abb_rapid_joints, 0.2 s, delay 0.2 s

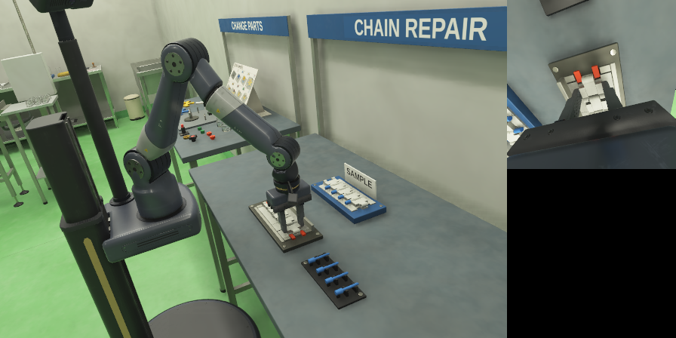R joints 45 43 89 3 50 42, 382 -314 33, 1 5 -100, -100 -1 -1, 41. Torso joints 518. Base. Camera 58 -1118 614, 26 87 -41, 92 -35 -15
MoveAbsJ [45.4,42.6,89.0,3.2,49.9,41.8], vmax, fine, tool0;
g_MoveTo 40.9;
Set_torso [518.0];
Set_base [0.0,0.0,0.0];

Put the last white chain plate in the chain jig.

MoveAbsJ [46.0,42.6,89.0,3.8,50.0,40.9], vmax, fine, tool0;
g_MoveTo 31.0;
Set_base [0.1,0.0,0.0];
